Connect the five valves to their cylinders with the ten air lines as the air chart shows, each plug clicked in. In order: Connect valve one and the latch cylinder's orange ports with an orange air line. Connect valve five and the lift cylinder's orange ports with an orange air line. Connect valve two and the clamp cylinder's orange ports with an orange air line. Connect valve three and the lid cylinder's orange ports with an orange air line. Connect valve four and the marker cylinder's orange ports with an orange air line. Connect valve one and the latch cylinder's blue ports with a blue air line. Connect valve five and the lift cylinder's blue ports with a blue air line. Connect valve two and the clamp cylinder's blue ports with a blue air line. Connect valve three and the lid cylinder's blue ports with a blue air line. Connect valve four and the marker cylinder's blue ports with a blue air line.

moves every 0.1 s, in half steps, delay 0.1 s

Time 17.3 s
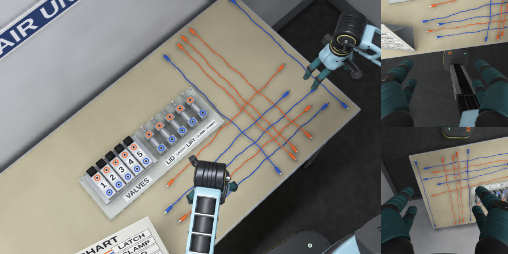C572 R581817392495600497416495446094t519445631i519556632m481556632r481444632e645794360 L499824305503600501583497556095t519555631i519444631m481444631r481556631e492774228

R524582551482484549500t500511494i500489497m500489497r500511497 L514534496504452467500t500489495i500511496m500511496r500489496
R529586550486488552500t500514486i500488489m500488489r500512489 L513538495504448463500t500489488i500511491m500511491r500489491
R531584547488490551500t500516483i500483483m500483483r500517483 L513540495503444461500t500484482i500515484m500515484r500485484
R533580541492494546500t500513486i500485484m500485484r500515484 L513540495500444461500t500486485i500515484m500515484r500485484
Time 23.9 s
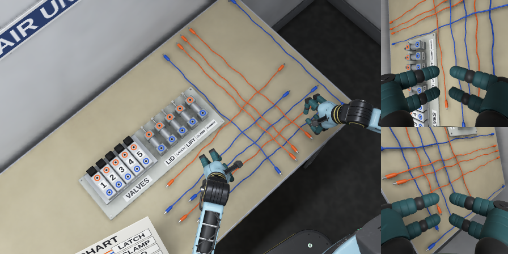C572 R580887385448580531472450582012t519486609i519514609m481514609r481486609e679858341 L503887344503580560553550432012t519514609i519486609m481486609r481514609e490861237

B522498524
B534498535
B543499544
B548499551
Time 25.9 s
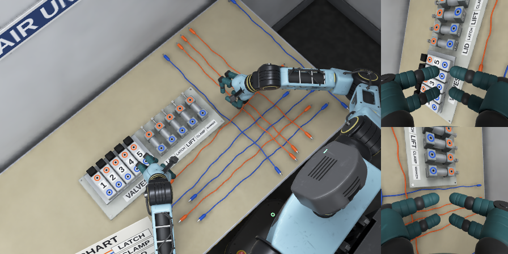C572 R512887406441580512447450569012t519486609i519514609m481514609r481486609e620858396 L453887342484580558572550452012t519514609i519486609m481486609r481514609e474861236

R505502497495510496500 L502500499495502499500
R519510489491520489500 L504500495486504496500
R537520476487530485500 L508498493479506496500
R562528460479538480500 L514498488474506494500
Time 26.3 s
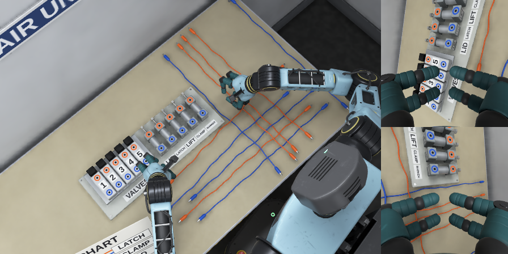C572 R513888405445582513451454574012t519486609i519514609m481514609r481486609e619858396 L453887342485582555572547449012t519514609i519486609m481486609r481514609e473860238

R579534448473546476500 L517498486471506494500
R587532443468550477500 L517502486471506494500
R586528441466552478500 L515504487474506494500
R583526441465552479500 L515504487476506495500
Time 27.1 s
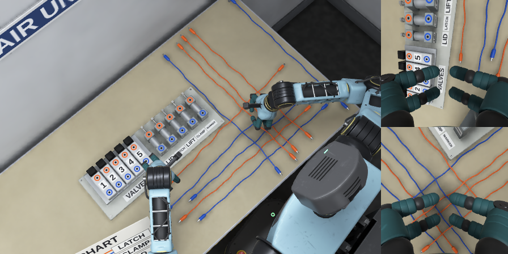C572 R539898388471596505494493600012t519486609i519514609m481514609r481486609e629859391 L458889337493595531571526434012t519514609i519486609m481486609r481514609e470858247

R589566435465540460500 L521520481471506494500
R587582434476540458500 L523530480468508493500
R579586436487544461500 L523536480468508493500
R567574443499552470500 L518536483474506494500
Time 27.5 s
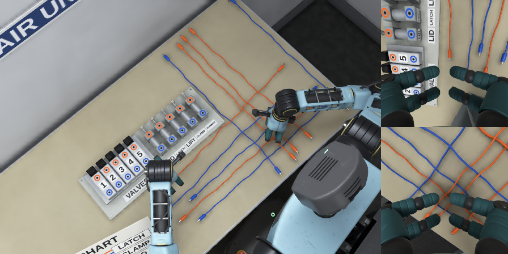C572 R554909377491599492518509598012t519486609i519514609m481514609r481486609e634860387 L461893334498599515569512428012t519514609i519486609m481486609r481514609e469857251

R555556452504558479500 L514532488479504496500
R545538458507562489500 L510528490486504496500
R539528464509564495500 L508526493490502499500
R535526468509558499500e532500468 L506528494493502500500
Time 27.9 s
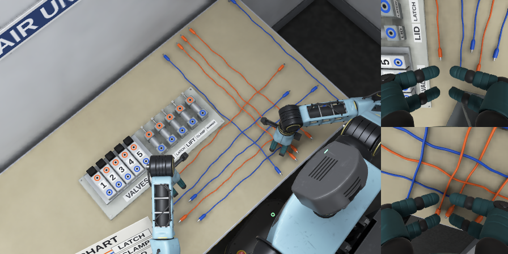C572 R563919370500600495549504587012t519486609i519514609m481514609r481486609e638863381 L463898332501600504567502425012t519514609i519486609m481486609r481514609e470858255

R531526470510552501500e530498469 L506532494
R525526476508538502500 L504532495
R516524484506526503500 L502528496
R510518490 L501520497
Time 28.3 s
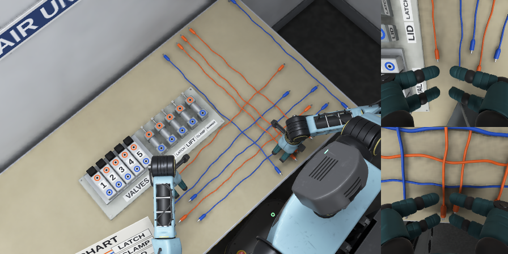C572 R567923365499600500572501570012t519486609i519514609m481514609r481486609e643863375 L464903332501600501566500425012t519514609i519486609m481486609r481514609e471859256

hold
hold
hold
hold
R505502493502498499500
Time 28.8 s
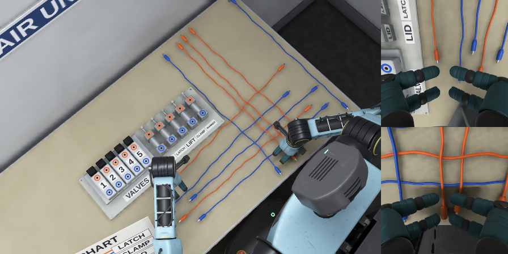C572 R568925365498600501574500567012t519486609i519514609m481514609r481486609e645863373 L464905332501600501566500425012t519514609i519486609m481486609r481514609e471860255

R508508486501496497500
R507516484
R506522487
R500520488
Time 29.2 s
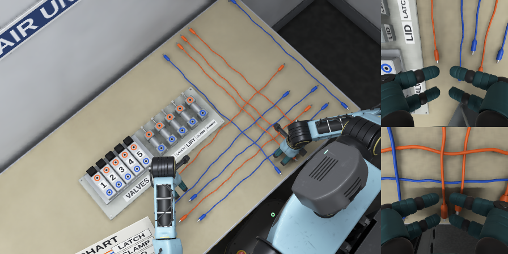C572 R569926363499600502573499568012t519486609i519514609m481514609r481486609e645863373 L464905331501600501566500425012t519514609i519486609m481486609r481514609e471860255

R492516486
R488508486
R489504488
R495506491
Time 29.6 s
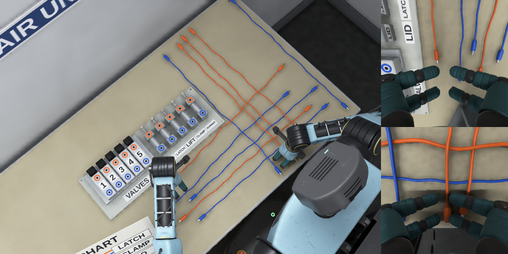C572 R568929362500600502573499568012t519486609i519514609m481514609r481486609e643866371 L464905331501600501566500425012t519514609i519486609m481486609r481514609e471860255

R501508497
R503510501
R502508503m500501501
R495506507
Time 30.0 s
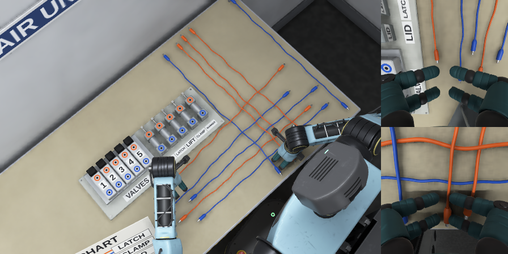C572 R567930361500600501573499568012t519486609i519514609m481514608r481486609e643867370 L464905331501600501566500425012t519514609i519486609m481486609r481514609e471860255

R491502512
R492504509r500499500
R494508506
R495510499t500499500
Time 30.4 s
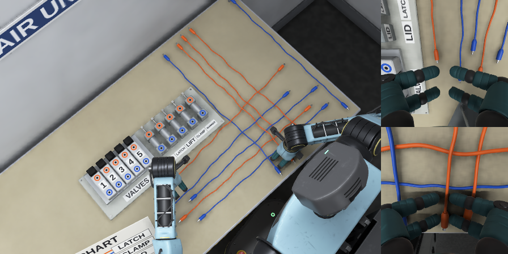C572 R566931362500600501573499568012t519486609i519514609m481514609r481486609e642867371 L464905331501600501566500425012t519514609i519486609m481486609r481514609e471860255

R495510496t500499500i500501500
Rr500498501
Rr500498502
Rt500498501m500501502r500497502
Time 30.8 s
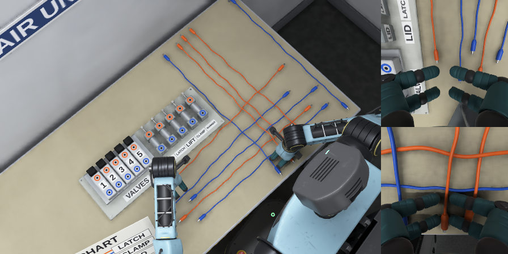C572 R566931362500600502573499568012t519487608i519514608m481514608r481487608e641868370 L464905331501600501566500425012t519514609i519486609m481486609r481514609e471860256

Rr500497503
Rt500498502i500500502m500501503
Rt500498502r500496503
hold
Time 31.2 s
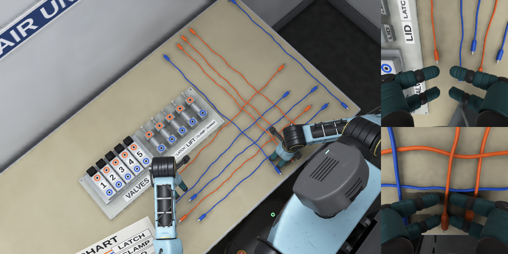C572 R566931362500600502573499568012t519486608i519515608m481514608r481487608e641868370 L464905331501600501566500425012t519514609i519486609m481486609r481514609e471860256

Rt500503501i500496501m500497502r500502502
Rt500504501m500496502r500503502
Ri500495500m500496501r500504501
Rt500505501i500495501m500501501r500499501
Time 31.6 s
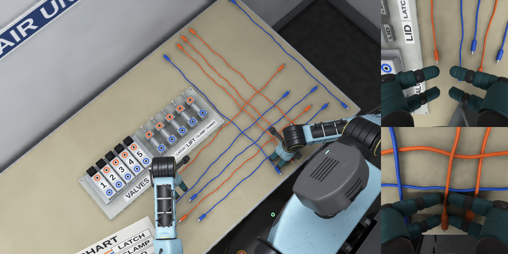C572 R565931362500600501573499568008t519488609i519512609m481513608r481488608e641868370 L464905331501600501566500425012t519514609i519486609m481486609r481514609e471860256

Rt500505500i500495500
R503508501501500502500t500505500i500495500
Rt500505500i500495500
Rt500501499i500498499m500498500r500502500
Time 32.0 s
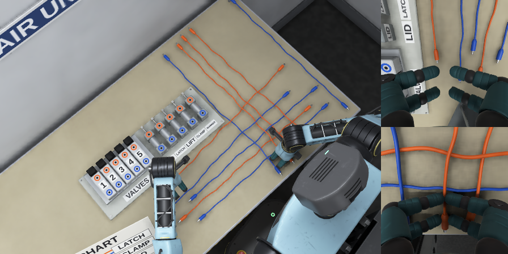C572 R565931362499600501573499568000t519492609i519508609m481513608r481488608e641868370 L464905331501600501566500425012t519514609i519486609m481486609r481514609e471860256

R503510501t500504497i500494496m500494497r500506497
Rt500506495i500490493m500490494r500510494
Rt500507495i500489492m500490494r500510494
R503506501i500490493
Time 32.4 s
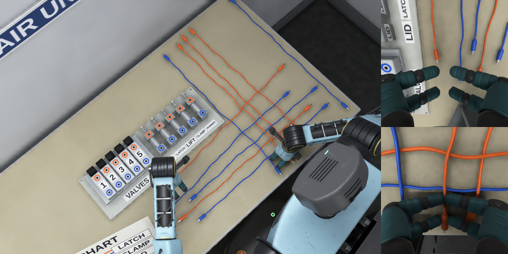C572 R565931362499600502573500568000t519493608i519508608m481512607r481489607e641868370 L464905331501600501566500425012t519514609i519486609m481486609r481514609e471860256

R502504499
R502500499
R502496499
R503490501
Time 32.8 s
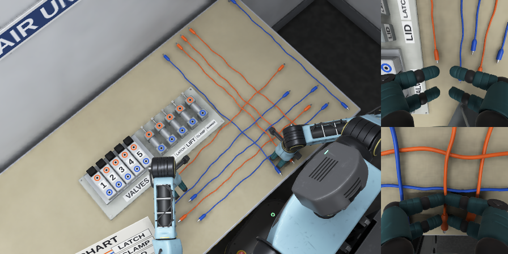C572 R565931362499600502573500568000t519494608i519507608m481511607r481489607e641868370 L464905331501600501566500425012t519514609i519486609m481486609r481514609e471860255

R502484499
R502478499
R502476499
R502482499
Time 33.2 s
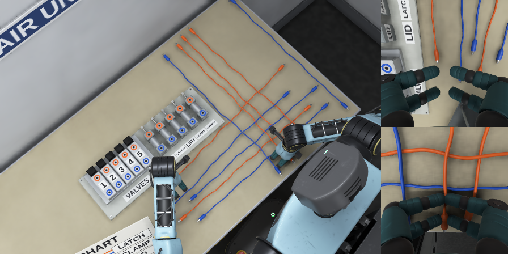C572 R565929362499600502573500568000t519494608i519507608m481511607r481489608e642868370 L464905332501600501566500425012t519514609i519486609m481486609r481514609e471860255

hold
hold
R501498497
hold
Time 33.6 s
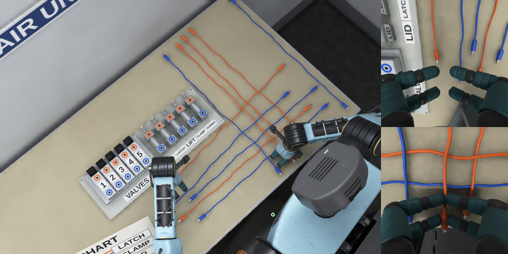C572 R565927362499600502573500568000t519494608i519507608m481511607r481489608e642867371 L464905331501600501566500425012t519514609i519486609m481486609r481514609e471860255

hold
hold
hold
hold
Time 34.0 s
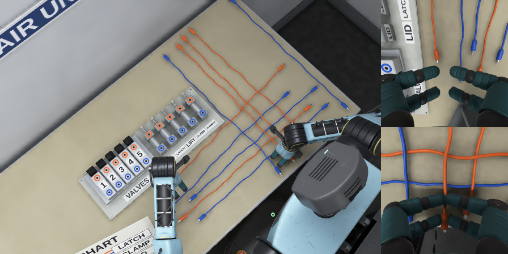C572 R565927362499600502573500568000t519494608i519507608m481511607r481489608e642867371 L464905331501600501566500425012t519514609i519486609m481486609r481514609e471860255

hold
R502490499t500507495i500489491m500490493r500512491
R502484499t500510491i500483485m500484487r500517485
R502484499t500511490i500482483m500483485r500518483
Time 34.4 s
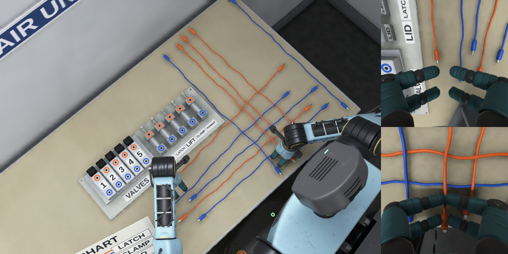C572 R565927362499600502573500568000t519494608i519507608m481511607r481489608e642867371 L464905331501600501566500425012t519514609i519486609m481486609r481514609e471860255

Rt500511490i500482483m500482485r500518483
hold
hold
hold
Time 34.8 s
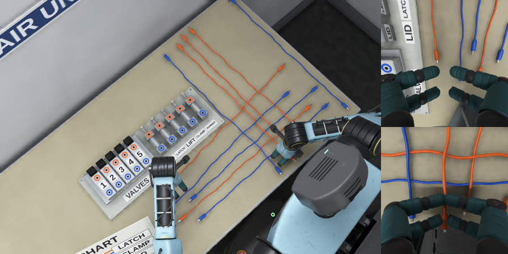C572 R565925362499600502573500568000t519495607i519506608m481510607r481490608e642867371 L464905331501600501566500425012t519514609i519486609m481486609r481514609e471860255

hold
hold
hold
hold
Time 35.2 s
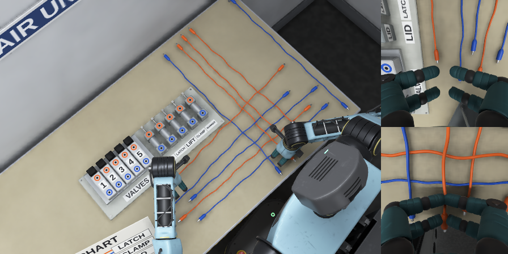C572 R565925362499600502573500568000t519495607i519506608m481510607r481490608e642867371 L464905331501600501566500425012t519514609i519486609m481486609r481514609e471860255

hold
hold
hold
hold
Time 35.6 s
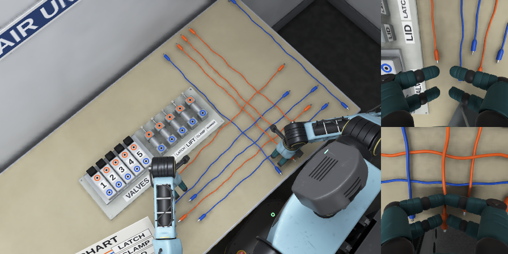C572 R565925362499600502573500568000t519495607i519506608m481510607r481490608e642867371 L464905331501600501566500425012t519514609i519486609m481486609r481514609e471860255

hold
hold
hold
hold
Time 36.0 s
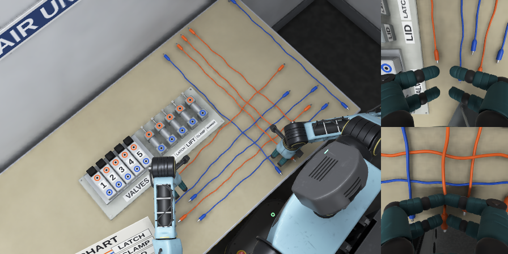C572 R565925362499600502573500568000t519495607i519506608m481510607r481490608e642867371 L464905331501600501566500425012t519514609i519486609m481486609r481514609e471860255

hold
hold
hold
hold
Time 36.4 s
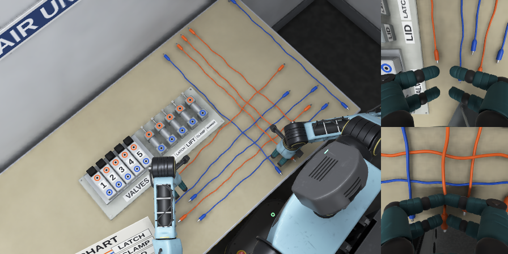C572 R565925362499600502573500568000t519495607i519506608m481510607r481490608e642867371 L464905331501600501566500425012t519514609i519486609m481486609r481514609e471860255

hold
hold
hold
hold
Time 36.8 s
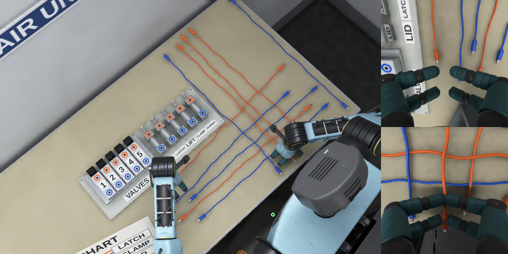C572 R565925362499600502573500568000t519495607i519506608m481510607r481490608e642867371 L464905331501600501566500425012t519514609i519486609m481486609r481514609e471860255

hold
hold
hold
R499490503497500499500
R498478508493500500500e496492516
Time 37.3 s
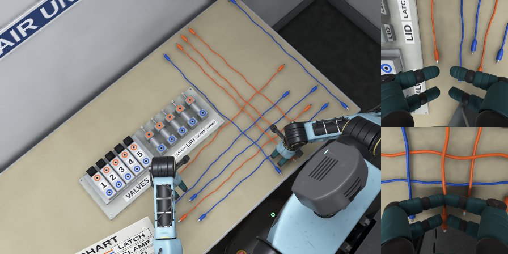C572 R565925362499600502573500568000t519495607i519506608m481510607r481490608e642867371 L464905331501600501566500425012t519514609i519486609m481486609r481514609e471860255

R497456518483502498500
R496438525471504498500
R494420526459508496500
R497410523450510497500
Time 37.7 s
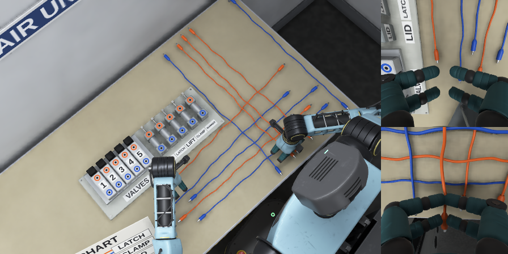C572 R565919364500600494574505567000t519495607i519506608m481510607r481490608e641865374 L464905331501600501566500425012t519514609i519486609m481486609r481514609e471860255

R498404517445512501500e495480531
R502402511443512505500e509462539
R502404508444516511500e519454533
R503404505446518515500e527458519
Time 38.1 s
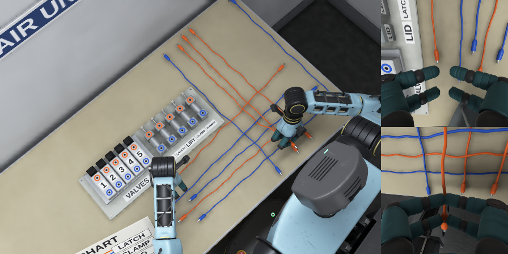C572 R564904367498594466577523559000t519495607i519505608m481510607r481490608e641862379 L464905331501600501566500425012t519514609i519486609m481486609r481514609e471860255

R502402503448520523500e531468498
R501396502450520526500
R501382502458518531500e525492476
R500366500469512534500e521492484
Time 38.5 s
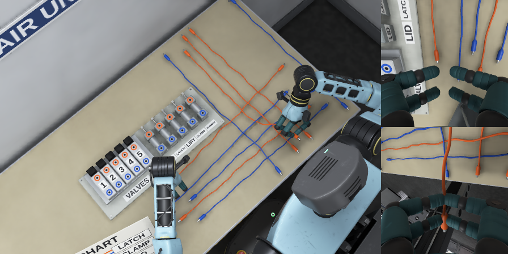C572 R564888368484579441579546541000t519495607i519505607m481510607r481490608e646857379 L464905332501600501566500425012t519514609i519486609m481486609r481514609e471860255

R498356501480504541500
R494354501490500547500
R490360503494498554500
R486368504496498558500
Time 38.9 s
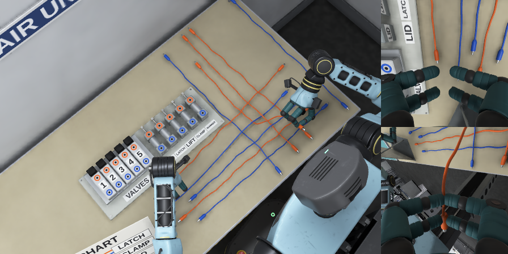C572 R563865368465565433568567530000t519495607i519505607m481510607r481490608e648857377 L464905331501600501566500425012t519514609i519486609m481486609r481514609e471860255

R482378505494498559500
R480384505493500560500
R477388504488502560500
R475390505487504561500
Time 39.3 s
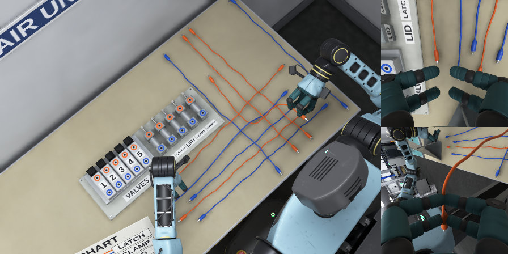C572 R560844369447550432543585529000t519495607i519505607m481510607r481490608e644861377 L464905332501600501566500425012t519514609i519486609m481486609r481514609e471860255

R472386504484504560500e449536508
R471382503484506560500e441532513
R470372501485504557500e440520528
R469362499485502555500
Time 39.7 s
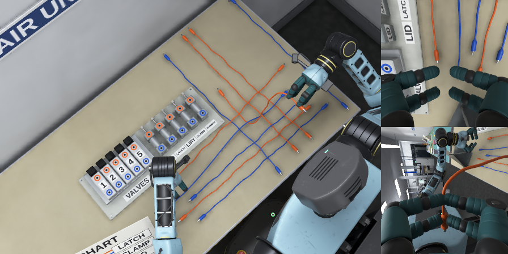C572 R555825370433525431514597522000t519495607i519505607m481510607r481490608e637866379 L464905332501600501566500425012t519514609i519486609m481486609r481514609e471860255

R471354498489500550500
R472352495494500545500
R469350495496498541500
R459358489500496537500
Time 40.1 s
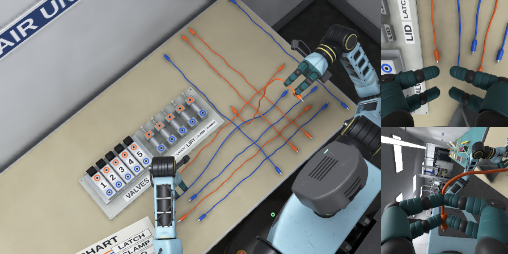C572 R550802371429502430486598517000t519495607i519505607m481510607r481490608e628863388 L464905332501600501566500425012t519514609i519486609m481486609r481514609e471860255

R431392473503492526500
R402436455505490513500e443420565
R381474437505492501500e431432553
R372496426506494494500
